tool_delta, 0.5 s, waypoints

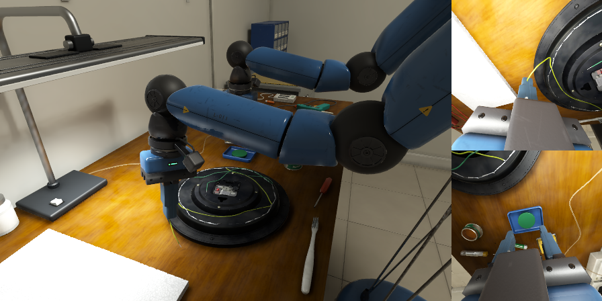R 37 340 791, 0 100 0, -91 0 42, 53. L -117 356 438, -6 99 -15, 88 12 46, 0. Camera 428, -1 46 89, 100 2 0

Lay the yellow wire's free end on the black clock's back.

R500500500 L480534496485488424500
